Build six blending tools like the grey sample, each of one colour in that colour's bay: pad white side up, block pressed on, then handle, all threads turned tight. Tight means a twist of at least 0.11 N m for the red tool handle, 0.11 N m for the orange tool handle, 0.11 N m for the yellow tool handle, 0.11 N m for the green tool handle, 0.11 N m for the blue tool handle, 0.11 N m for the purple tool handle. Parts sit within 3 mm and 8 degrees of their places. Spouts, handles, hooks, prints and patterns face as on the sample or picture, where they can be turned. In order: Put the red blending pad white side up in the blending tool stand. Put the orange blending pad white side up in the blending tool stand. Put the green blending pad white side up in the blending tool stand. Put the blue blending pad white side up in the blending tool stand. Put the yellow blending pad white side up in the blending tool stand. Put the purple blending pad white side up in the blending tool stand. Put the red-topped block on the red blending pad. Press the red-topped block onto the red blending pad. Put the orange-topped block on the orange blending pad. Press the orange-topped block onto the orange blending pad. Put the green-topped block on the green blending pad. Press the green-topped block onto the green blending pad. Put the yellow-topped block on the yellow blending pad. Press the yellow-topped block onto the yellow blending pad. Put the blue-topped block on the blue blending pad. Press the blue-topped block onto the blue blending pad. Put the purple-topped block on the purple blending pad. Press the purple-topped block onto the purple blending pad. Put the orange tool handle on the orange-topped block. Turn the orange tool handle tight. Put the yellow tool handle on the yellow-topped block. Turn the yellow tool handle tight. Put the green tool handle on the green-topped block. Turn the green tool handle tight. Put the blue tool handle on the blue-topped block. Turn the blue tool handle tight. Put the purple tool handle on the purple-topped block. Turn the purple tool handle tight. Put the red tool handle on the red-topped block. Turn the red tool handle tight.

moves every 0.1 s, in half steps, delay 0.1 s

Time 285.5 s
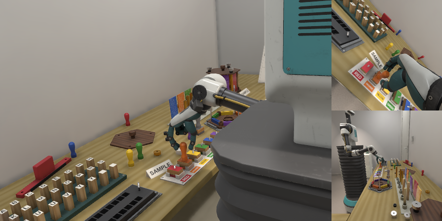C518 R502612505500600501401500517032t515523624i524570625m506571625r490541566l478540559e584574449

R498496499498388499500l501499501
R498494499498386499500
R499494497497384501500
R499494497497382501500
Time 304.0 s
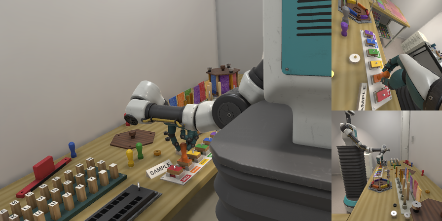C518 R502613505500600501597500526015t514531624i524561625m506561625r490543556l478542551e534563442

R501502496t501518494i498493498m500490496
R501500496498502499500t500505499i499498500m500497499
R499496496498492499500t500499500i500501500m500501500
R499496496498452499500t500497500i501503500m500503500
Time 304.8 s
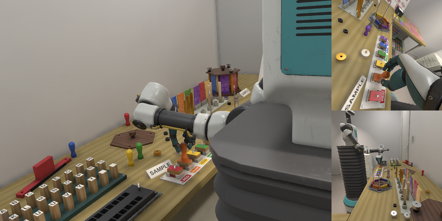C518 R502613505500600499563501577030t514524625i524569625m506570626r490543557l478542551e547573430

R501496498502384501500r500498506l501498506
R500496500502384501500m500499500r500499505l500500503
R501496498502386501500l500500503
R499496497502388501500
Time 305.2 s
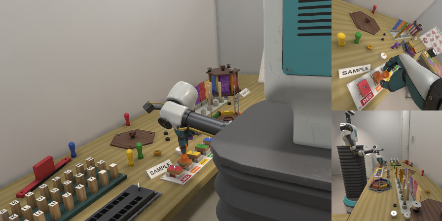C518 R502612505501600499496501600032t515523625i523570625m506571626r490540563l479539557e560578425

R499496497499390502500r500500501
R498496499499392502500r500500501l500500501
R498496499500394500500
R499496497498394499500
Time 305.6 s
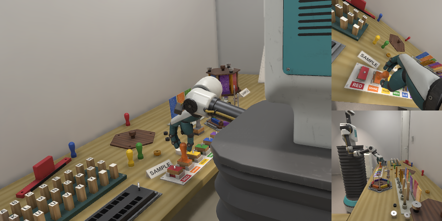C518 R502612505500600501419500559032t515523625i523570625m506571626r490540566l478539559e580578440

R499496497497392501500
R498496499497390501500
R498496499498386499500
R498494499498386499500
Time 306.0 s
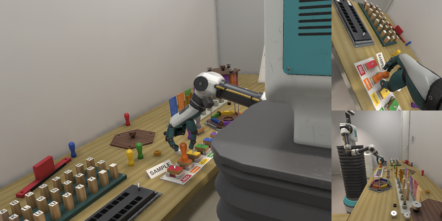C518 R502612505501600501400501495032t515523625i523570625m506571626r490540566l478539559e583572454

R499494497497386501500
R501494498497384501500
R501494498498386499500
R499492496498418499500
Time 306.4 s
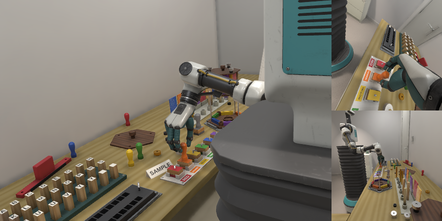C518 R502612505499600501436501423032t515523625i523570625m506571626r490540566l478539559e567565465

R499492496496462499500
hold
R503494497
hold
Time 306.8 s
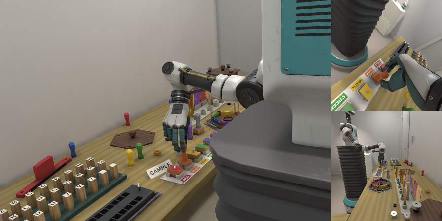C518 R502612505499600500468499405032t515523625i523570625m506571626r490540566l478539559e555560468

Rt500503500i500499501m500497500
Rt500506500i500496501m500494500
R499496497503502499500i500495500
R501496498502504501500t500505500i500493500m500494500
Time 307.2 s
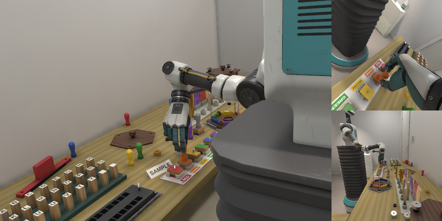C518 R502612505500600500468499405025t515527625i523568626m506566626r490540566l478539559e554560467

R501496496500506500500t500505500i500493500m500494500
R501496498500526500500t500505500i500494500m500494500
R501498498500552500500t500502499i500497499m500498499
R503502497500570500500t502513496i499494498m500495497r500500499l501500499
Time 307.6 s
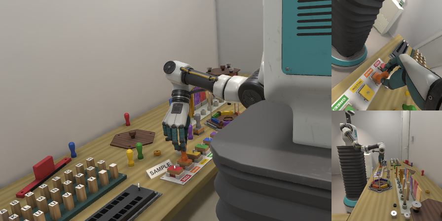C518 R502611505500600500455500411017t514529625i524562626m506561626r490540566l478539559e561562467

R501502496500574500500t503522492i498490496m500491495r500500497l501500497
R501502496500574500500t504527490i498488496m500488495
R501502496500574500500i498488495r500500497l501500497
R501502496500576500500i498487496m499488495r500500497l501500498
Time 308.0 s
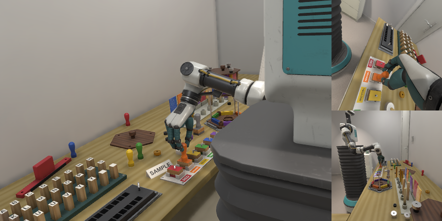C518 R502612505500600500416500446015t514531624i524561625m507561625r490540563l479539557e576568462

R499504496500576500500l500500498
R499504496502574501500r500500497l500500498
R501506496502576501500
R501506498500576500500r500501497l500501498
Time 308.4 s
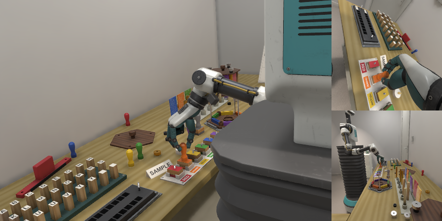C518 R502612505500600500400500491014t514531624i524561626m506561625r490540560l479539555e583571456

R501506498501576498500
R499506497501576498500
R499506497501574498500i497487495r499501498l500501499
R499508497499574497500
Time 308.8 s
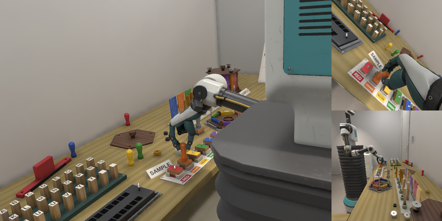C518 R502612505499600500413499550014t514531624i524561626m506561625r490541558l479540552e580578439

R499508497499576497500
R499506497499576497500
R499506497501578496500r500502499l500501499
R499508497501576496500
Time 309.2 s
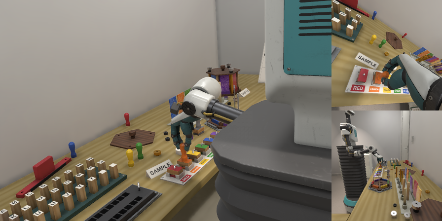C518 R502612505499600500452500588014t514531624i523561626m506560625r490542556l478541552e569579428

R499508496499574496500
R499508496499576497500
R499506497499576497500
R499506497499576497500
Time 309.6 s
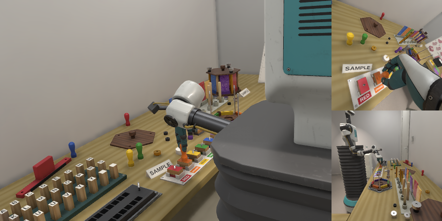C518 R502612505499600501504500600014t514531624i523561625m506560625r490543556l478542551e557577425

R499506497499576497500
R499506496499576497500
R499506496497574497500
R499506497497574497500
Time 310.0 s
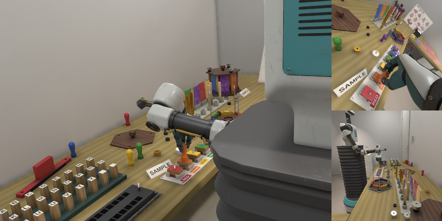C518 R502612505499600501555500583014t514531624i523561625m506560625r490543556l478542551e546572430

R499506497497576497500
R499504496499578497500
R499504496498576499500
R501504496498554499500
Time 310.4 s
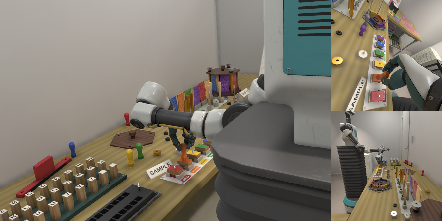C518 R502612505499600501591500542014t514531624i523561625m506560625r490543556l478542551e536565440

hold
hold
R499500496498502499500t505523492i498488496m500490496
R499496496498496499500t502511497i499495498m500496498
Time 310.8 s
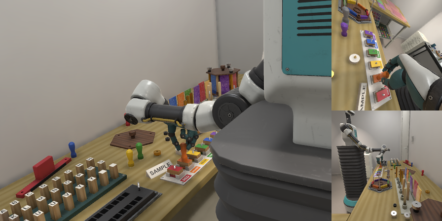C518 R502612505499600501597500526014t514531624i523561625m506560625r490543556l478542551e535563442

R499496496498456499500t499500500i500501500m500501500
R499496496498412499500t499497500i500502500m500503500
R502496494501390498500t499496500i500504500m500504500
R502496494501386498500t500492500i500508500m500509500r500499502l500499501
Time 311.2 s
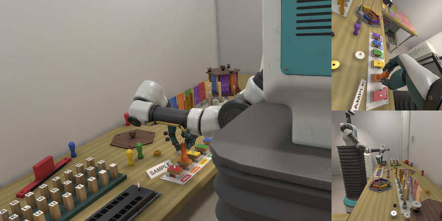C518 R502612505499600499579501562019t515529624i523563626m505563625r490543556l478542551e543571433

R501496496501386498500t500494500i500508500r500498506l501498505
R501498498500384500500t501497500i500504500m501505500r500499504l500498504
R500498500502384501500m501501500r500497504l501498506
R501496498502386501500r500498504
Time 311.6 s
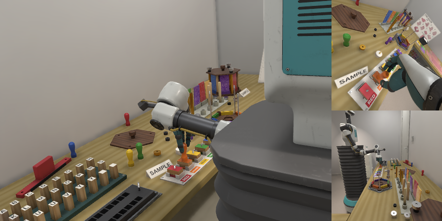C518 R502612505500600499508501600033t515523624i523571626m506571625r490541560l478540555e559578425

R499496497502386501500l501500504
R499496497500388500500l500500502
R499496497499392502500r500500502
R499496497499394502500
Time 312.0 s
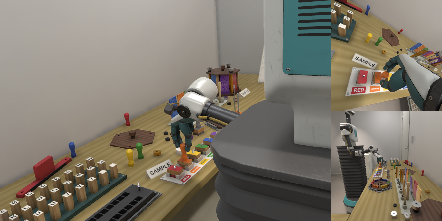C518 R502612505501600501434500575032t515523624i523571626m506570625r490539564l478539559e577579435

R499496497498392499500r500501501
R498496499498390499500r500501501
R498496499497390501500
R498498499497388501500
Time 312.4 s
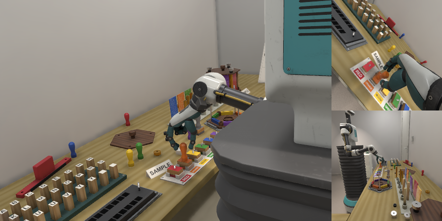C518 R502612505501600501400501507032t515523624i523571626m506570625r490540566l478539559e583572454

R498496499497386501500
R499494497498386499500
R501494498498386499500
R499494497498384499500
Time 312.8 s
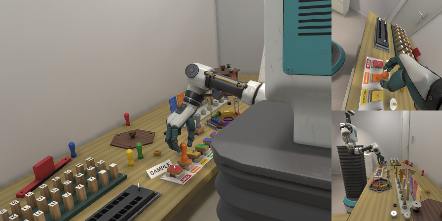C518 R502612505500600501420501440032t515523624i523571626m506570625r490540566l478539559e573567463

R499492496498412499500
R499492496498456499500
hold
R503494497
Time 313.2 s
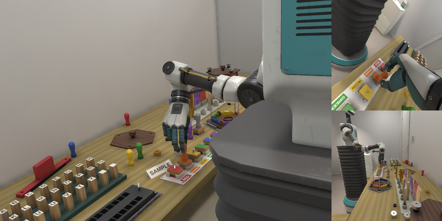C518 R501612505499600500468500405032t515523624i523571626m506570625r490540566l478539559e555560467

hold
hold
hold
hold
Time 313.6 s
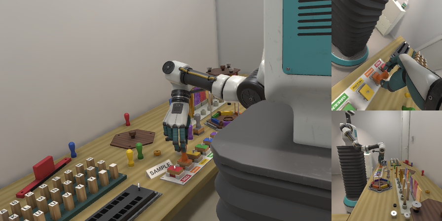C518 R502611505500600500468500405032t515523624i523571626m506570625r490540566l478539559e555560467

R499498497
hold
hold
Rt500502500i500498500m500499500
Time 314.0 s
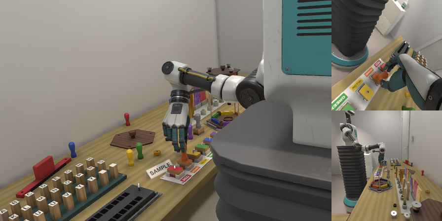C518 R501612505500600500468500405032t515523624i523571626m506570625r490540566l478539559e554560467

Rt500505500i500494500m500495500
R501496496500502500500t500505500
R501496496500504500500t500505500i500494500m500495500
R501498498500504500500t500505500i500494500m500495500
R501498498500522500500i500494500m500495500
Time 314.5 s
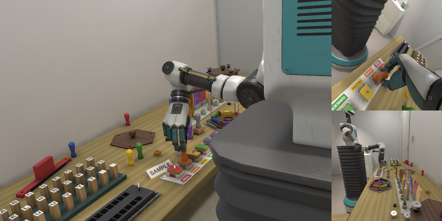C518 R501612505500600500466500406020t515529625i523564626m506565625r490540566l478539559e555560467

R501498498500550500500t500499500i500499500m500495500
R503500497500568500500m500495500
R501502496500574500500t501504499i500496499m500500499
R501502496500576500500t502516496i499491498m500497498r500500498l501500499
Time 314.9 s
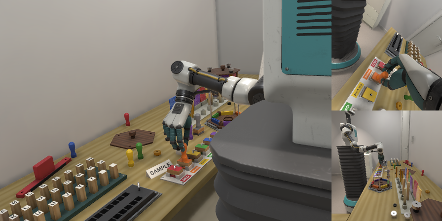C518 R501612505500600500435500424018t514527625i524562626m507560626r490540566l478539559e568565465

R501502496500576500500t503525492i498488496m499493496r500500497l501500497
R501502496500576500500t504528490i497486495m499489495
R499504496500576500500r500500497l501500497
R499504497502576501500r500500497l501501497
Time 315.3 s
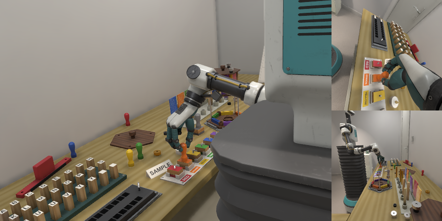C518 R502612505500600500405500470014t513531624i524560626m506560624r490540563l479539557e581570458

R499504497502576501500i498485495
R499506497500576500500t506526491r500500497l500500498
R499506497500576500500l500500498
R501506498501576498500r500501497l500500498
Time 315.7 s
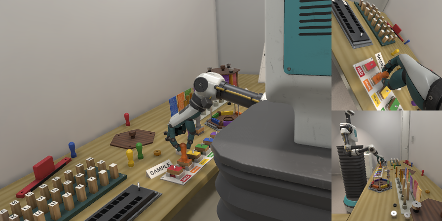C518 R502612505499600500403500523014t513531624i525560626m506560624r490540560l479540554e583575447

R499506496501576498500
R499506496501576498500
R499506497501576498500t507526490i496486494r499501499l500501499
R499506497499576497500
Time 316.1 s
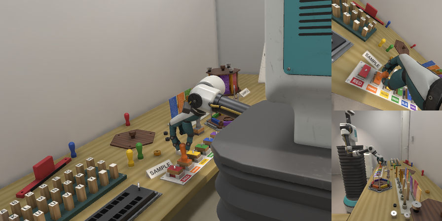C518 R502612505499600500429499570014t513531624i525560626m506560624r490541557l479540552e575579433

R499508497499576497500
R499506497501576498500t507526490i497485494m500490496r500501499l500501499
R499506496501576498500
R498506495499576497500
